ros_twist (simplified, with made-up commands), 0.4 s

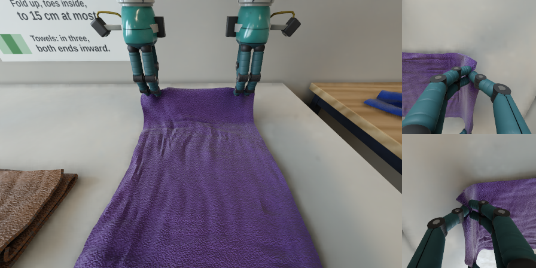R 545 -93 906, -1 0 -100, -100 -1 1, 0, tips 0 -7 146, 12 7 147, -12 7 146. L 541 109 906, 0 1 -100, 100 0 0, 0, tips 0 7 146, 12 -4 146, -12 -6 147. Base. Head 0 39. Camera 194 0 1055, 78 0 -63, 0 -100 0

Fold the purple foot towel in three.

right_twist: {linear: {x: 0.000, y: 0.000, z: 0.000}, angular: {x: 0.00, y: 0.00, z: 0.00}}
right_gripper: {position: 0.000}
right_thumb: {thumb_x: 0.000, thumb_y: 0.000, thumb_z: 0.000}
right_index: {index_x: 0.000, index_y: 0.000, index_z: 0.000}
right_middle: {middle_x: 0.000, middle_y: 0.000, middle_z: 0.000}
left_twist: {linear: {x: 0.000, y: 0.000, z: 0.001}, angular: {x: 0.00, y: 0.00, z: 0.00}}
left_gripper: {position: 0.000}
left_thumb: {thumb_x: 0.000, thumb_y: 0.000, thumb_z: 0.000}
left_index: {index_x: 0.000, index_y: 0.000, index_z: 0.000}
left_middle: {middle_x: 0.000, middle_y: 0.000, middle_z: 0.000}
cmd_vel: {linear: {x: -0.146, y: 0.000}, angular: {z: 0.000}}
head: {pan: 0.00, tilt: 0.00}
